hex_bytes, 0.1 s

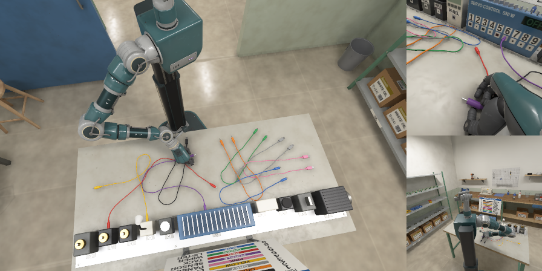R -56 1146 350, 38 91 15, 38 0 -93, 13, tips 18 27 106, 18 66 108, 7 44 74, -10 40 66, -21 39 59. Base. Camera 1142, 1 92 39, 100 -1 0

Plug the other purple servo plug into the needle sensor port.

800800800800800800E257FB8217FD8007E57FE800800800800800800800800800800800800
